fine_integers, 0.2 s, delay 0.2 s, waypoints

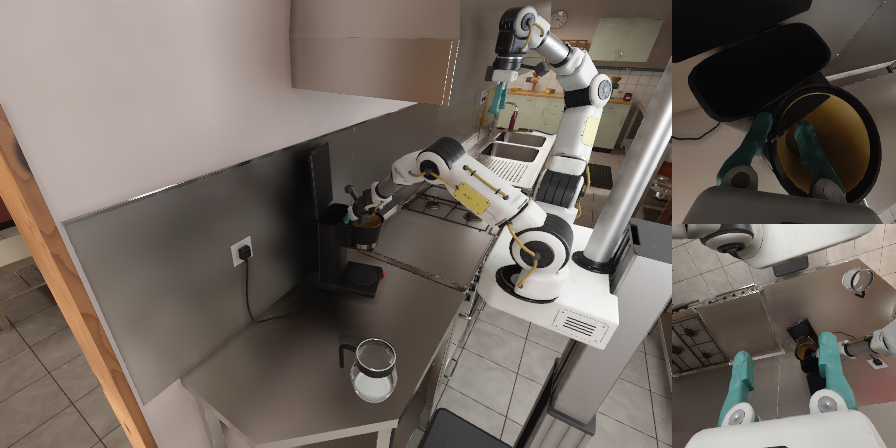R 259 -107 743, 0 0 -100, 0 100 0, 72. L 644 -12 320, 61 -35 -71, -50 -87 0, 26. Camera 79 906 900, 50 -72 -49, -82 -57 1
25859,-10731,74300,-2,-31397,-11,7200,64421,-1187,31979,26406,-7100,10924,2644

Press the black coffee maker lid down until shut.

25890,-10733,74293,-1,-31407,-2,7200,64521,-1018,33525,26368,-7090,10935,2944
